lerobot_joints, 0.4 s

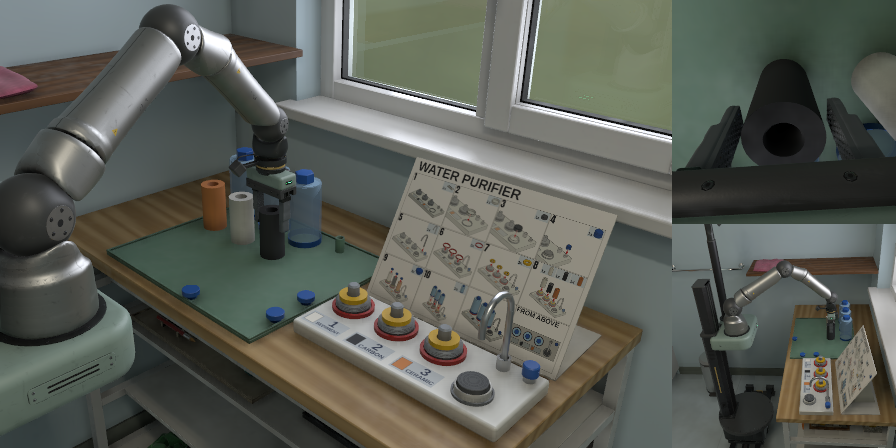R joints -18 54 -3 80 3 46 13, 630 171 91, 0 0 -100, -1 100 0, 69. Torso joints 574. Base. Camera -341 -938 765, 66 62 -42, 69 -72 2
{"j1.pos": -17.8, "j2.pos": 54.0, "j3.pos": -2.6, "j4.pos": 80.0, "j5.pos": 3.0, "j6.pos": 46.2, "j7.pos": 13.3, "grip.pos": 63, "t1.pos": 573.6, "forward.pos": 0.0, "left.pos": 0.0, "turn_left.pos": 0.0}

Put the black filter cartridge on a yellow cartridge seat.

{"j1.pos": -17.7, "j2.pos": 54.2, "j3.pos": -2.6, "j4.pos": 79.9, "j5.pos": 3.1, "j6.pos": 46.0, "j7.pos": 13.3, "grip.pos": 45, "t1.pos": 573.6, "forward.pos": 0.0, "left.pos": -0.1, "turn_left.pos": 0.0}
